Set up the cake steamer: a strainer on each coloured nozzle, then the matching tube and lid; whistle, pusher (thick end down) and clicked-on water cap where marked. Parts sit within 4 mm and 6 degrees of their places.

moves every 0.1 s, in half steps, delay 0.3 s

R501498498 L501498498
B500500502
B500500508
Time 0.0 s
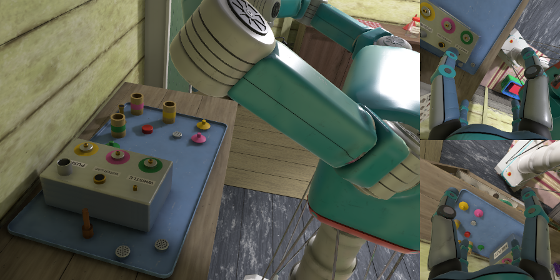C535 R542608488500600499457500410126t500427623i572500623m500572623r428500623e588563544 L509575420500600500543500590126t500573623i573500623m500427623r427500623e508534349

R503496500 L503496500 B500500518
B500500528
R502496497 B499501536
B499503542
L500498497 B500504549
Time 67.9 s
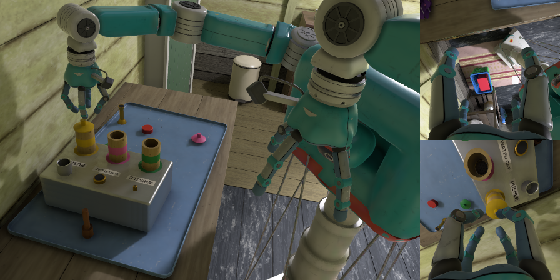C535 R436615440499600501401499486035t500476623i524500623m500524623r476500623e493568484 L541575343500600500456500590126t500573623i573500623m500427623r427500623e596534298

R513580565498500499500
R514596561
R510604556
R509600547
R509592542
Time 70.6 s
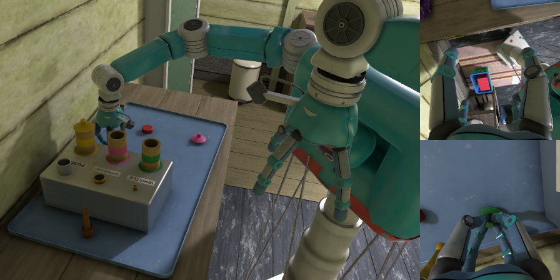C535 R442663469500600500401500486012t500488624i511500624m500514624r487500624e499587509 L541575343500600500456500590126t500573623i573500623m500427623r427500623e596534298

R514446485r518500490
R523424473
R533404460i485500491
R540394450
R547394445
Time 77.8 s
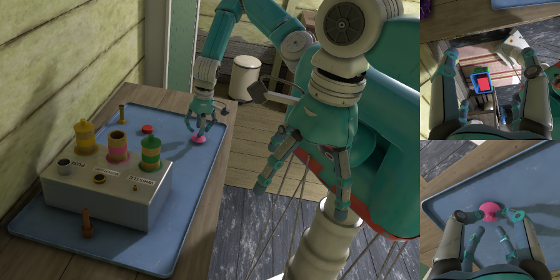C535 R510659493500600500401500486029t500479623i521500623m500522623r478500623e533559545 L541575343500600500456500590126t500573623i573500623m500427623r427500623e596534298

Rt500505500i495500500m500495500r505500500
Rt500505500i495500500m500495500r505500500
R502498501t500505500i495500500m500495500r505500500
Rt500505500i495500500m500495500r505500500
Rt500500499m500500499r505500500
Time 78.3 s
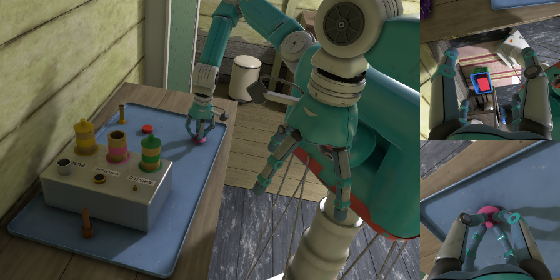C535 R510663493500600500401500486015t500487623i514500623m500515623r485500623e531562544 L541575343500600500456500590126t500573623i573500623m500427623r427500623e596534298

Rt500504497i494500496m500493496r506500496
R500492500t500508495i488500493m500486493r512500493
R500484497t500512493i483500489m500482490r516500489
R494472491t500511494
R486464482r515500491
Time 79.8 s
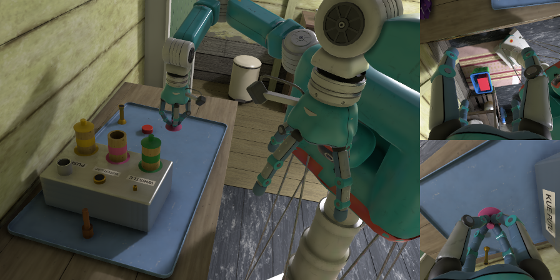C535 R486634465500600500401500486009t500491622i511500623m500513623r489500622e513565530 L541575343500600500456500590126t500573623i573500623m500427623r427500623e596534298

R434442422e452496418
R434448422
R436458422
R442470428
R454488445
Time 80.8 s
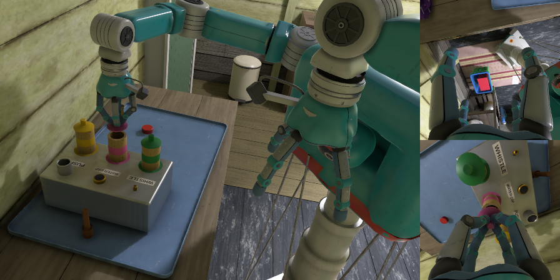C535 R456616430501600500401501486009t500491622i511500623m500513623r489500622e494567491 L541575343500600500456500590126t500573623i573500623m500427623r427500623e596534298

hold
hold
R504508501498500503500
R506520502498500506500
R505520504
R503516502
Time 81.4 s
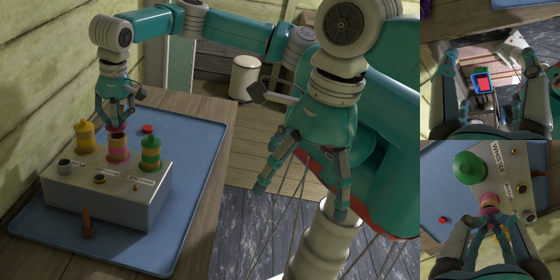C535 R456617430500600500401500486009t500491622i511500623m500513623r489500622e494568492 L541575343500600500456500590126t500573623i573500623m500427623r427500623e596534298

R502512501
R503510500
hold
hold
hold
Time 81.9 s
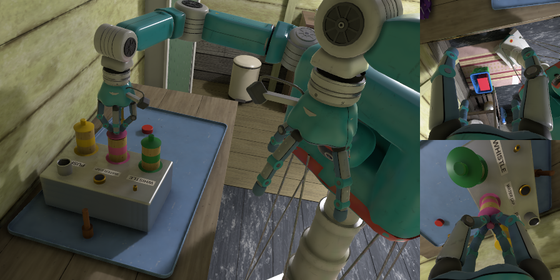C535 R457622430498600499401498486009t500491622i511500623m500513623r489500622e494570493 L541575343500600500456500590126t500573623i573500623m500427623r427500623e596534298

Rt500507497i488501494m500487493r512501494
R502496501t500502499i496500498m500495498r504500498
Rt500499500i501500500m500501500r499500500
Rt500498500i502500500m500502500r498500500
R502494501t500497500i503500500m500503500r497500500
R500490503t500496500i504500500m500504500r496500500
R500474507t500487500i512500500m500512500r488500500
R499462514501500498500t500486500i513500500r488500500
R495460534r490500500
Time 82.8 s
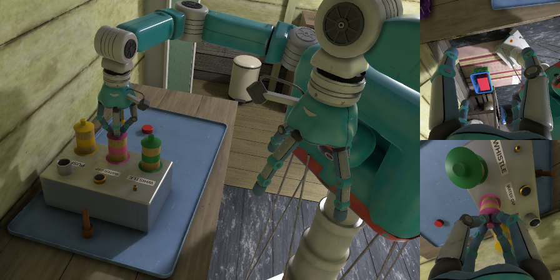C535 R457622430498600499401498486015t500488623i513500623m500516623r486500623e494570494 L541575343500600500456500590126t500573623i573500623m500427623r427500623e596534298

R492468554500500497500e512478537
R487488580i503500500
R483508598501500498500
R483526605
R482538607
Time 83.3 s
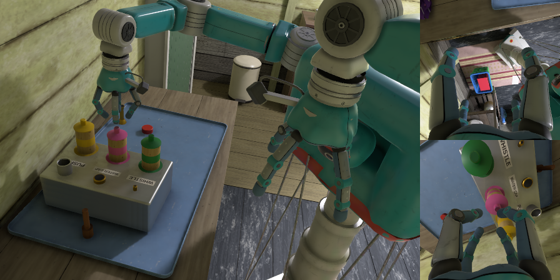C535 R455614439499600500401499485040t500473623i526500623m500527623r474500623e497566501 L541575343500600500456500590126t500573623i573500623m500427623r427500623e596534298

R480546605
R480552605
R481554604500500500500
R483556602
R483556602e521508531
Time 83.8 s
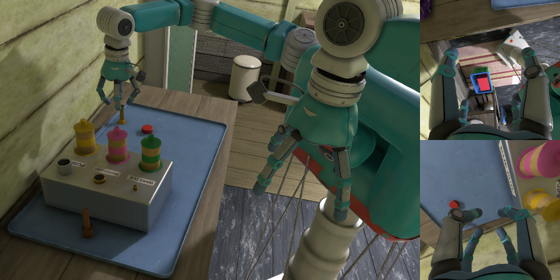C535 R449624468500600500401500486041t500473623i527500623m500527623r473500623e504569518 L541575343500600500456500590126t500573623i573500623m500427623r427500623e596534298

R483554602
R483548595
R485544586
R488534572
R493522550
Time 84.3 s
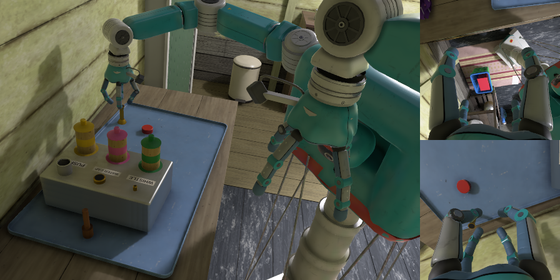C535 R444639493500600500401500485041t500473623i527500623m500527623r473500623e508572526 L541575343500600500456500590126t500573623i573500623m500427623r427500623e596534298

R495508526
R500500507
hold
hold
hold
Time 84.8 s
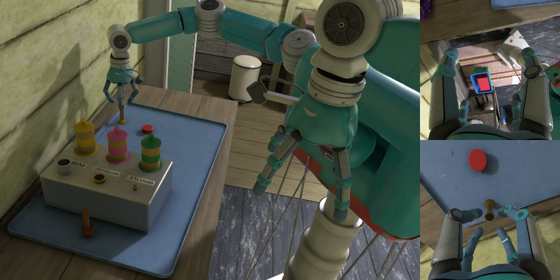C535 R441647510500600500401500486041t500473623i527500623m500527623r473500623e510576527 L541575343500600500456500590126t500573623i573500623m500427623r427500623e596534298

R503510500t500504500i495500500m500495500r505500500
R501522498
R501530498t500504500m500494500
R501530498t500504500i495500500m500494500r505500500
R502526501t500504500i495500500m500494500r505500500
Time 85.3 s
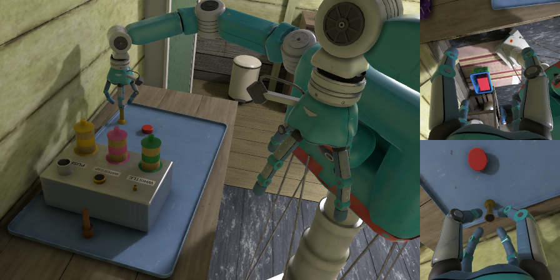C535 R441650510500600500401500486035t500476623i524500623m500524623r476500623e509577527 L541575343500600500456500590126t500573623i573500623m500427623r427500623e596534298

R502520501t500504500i495500500m500494500r505500500
R502512501t500504500i495500500m500494500r505500500
R502506501t500504500i495500500m500494499r505500500
R502502501t500504500i495500500m500494499r505500500
Rt500504500i495500500m500494500r505500500
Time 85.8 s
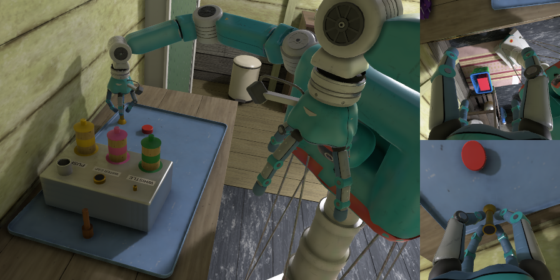C535 R441657510500600500401500486022t500482623i518500623m500517624r482500623e508581526 L541575343500600500456500590126t500573623i573500623m500427623r427500623e596534298

Rt500504500i495500500m500495500r505500500
Rt500504500i495500500m500495500r505500500
Rt500499500i494500500m500500499r501500500
Rt500503498i495500497m500494497r506500497
R500492500t500508496i489500493m500487493r512500493
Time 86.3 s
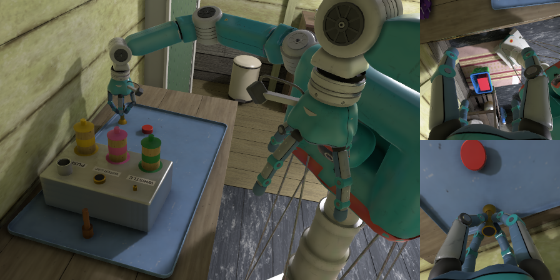C535 R441658510500600500401500486011t500486623i512500624m500511624r487500624e508581526 L541575343500600500456500590126t500573623i573500623m500427623r427500623e596534298

R501482498t500511495i486500491m500484491r516500491
R504464491t500508496i489500493m500488493r513500493
R509448479i489500494
R513430457m500489494
R518416436e503456500
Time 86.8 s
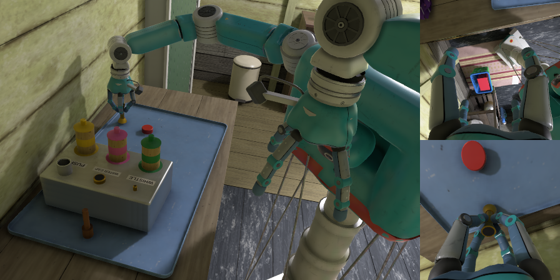C535 R442654509500600500401500485009t500487623i511500623m500509623r488500623e509579527 L541575343500600500456500590126t500573623i573500623m500427623r427500623e596534298

R522410419
R525408411
R527410408
R527416405
R527420398
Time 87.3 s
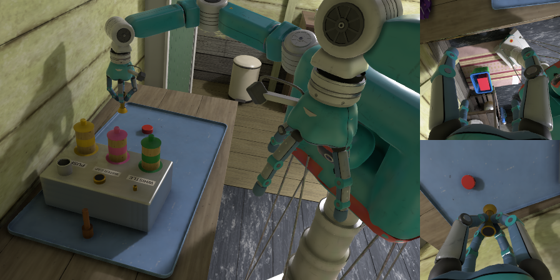C535 R446632490499600500401499485009t500487623i511500623m500509623r488500623e509569526 L541575343500600500456500590126t500573623i573500623m500427623r427500623e596535298

R528424393
R531432393
R532440389e470480440
R533452384e467482427
R533464380e467488417
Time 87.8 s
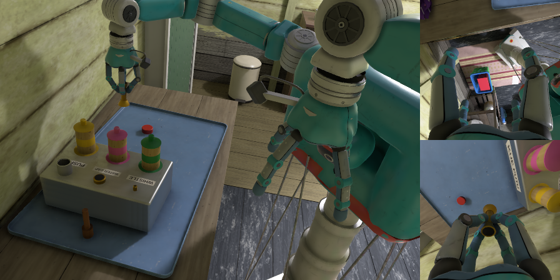C535 R454612462500600500401500486009t500487623i511500623m500509623r488500623e503564516 L541575343500600500456500590126t500573623i573500623m500427623r427500623e596535298

R533486377e473496417
R533504377
R532528381
R531548390
R526566407
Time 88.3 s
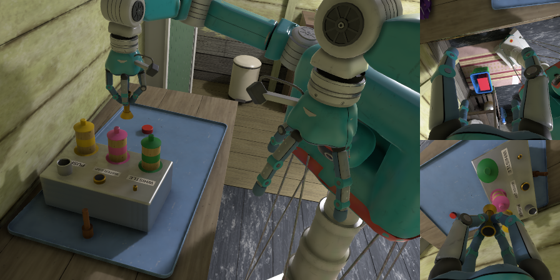C535 R462605432500600500401500485009t500487623i511500623m500509623r488500623e496561498 L541575343500600500456500590126t500573623i573500623m500427623r427500623e596534298

R522576421
R518568443
R512548464t500509495i489499494m499489494r514499492
R508524483i488499493m499488494r514499492
R502506497i488499493m499488494r514499492
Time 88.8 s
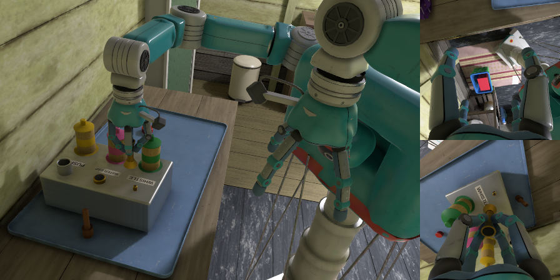C535 R469623405500600501401500486009t500487623i511500623m500509623r488500623e493571474 L541575343500600500456500590126t500573623i573500623m500427623r427500623e596534298

Ri488499493m499488493r514499492
Rt500509495i487499493m499487493r515499492
hold
Rt500510495i487499493m499487493r515499491
Ri487499493m499486493r516499491
Ri486499492m499486492r516499491
R503498500i486499492m499486492r516499491
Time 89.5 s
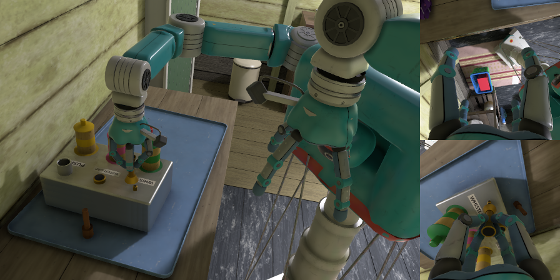C535 R470627403500600500401500485009t500487623i511500623m500509623r489500623e493573472 L541575343500600500456500590126t500573623i573500623m500427623r427500623e596534298

R511504496503500500500t500511494i485499491m499485491r516499490
R518512489504500501500i485499491m499485491r517499490
R514514491i485499491m499485491r517499490
R505512496502500501500i485499491m499485491r517499490
R502512501i485499492m499485492r517499490
R502514501i485499492m499485492r517499490
R502510501i485498492m499485492r517498490
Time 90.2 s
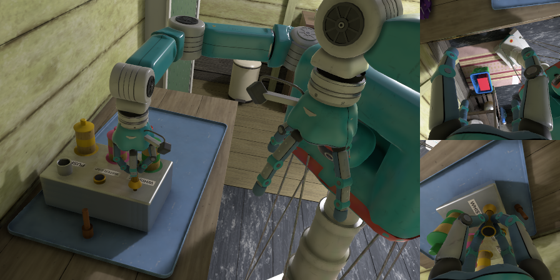C535 R472630401500600502401500485009t500487623i511500623m500509623r489500623e493575469 L541575343500600500456500590126t500573623i573500623m500427623r427500623e596534298

R502506501i485498491m499485491r517498490
Ri485498491m499485491r517498490
Ri485498491m499485491r517498490
Ri485498491m499485491r517498490
Ri485498491m499485491r517498490
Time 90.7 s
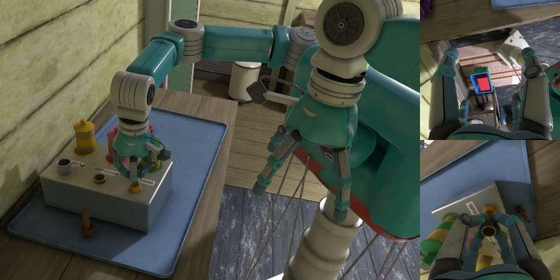C535 R472633401499600502401500486009t500487623i510500623m500509623r489500623e493576469 L541575343500600500456500590126t500573623i573500623m500427623r427500623e596534298

Ri485498491m499485491r517498490
Ri485498492m499485492r517498490
Rt500509496i489499494m499489494r513499493
Rt500503499i496499498m500496498r505499498
R500496500t500499500i501500500m500501500r499500500
Rt500498500i502500500m500502500r498500500
R502496501t500497500i503500500m500503500r497500500
R502494501t500496500i504500500m500504500r496500500
R502488501t500490500i511500500m500513500r489500500e500488500
R503474500t500493500r491500500
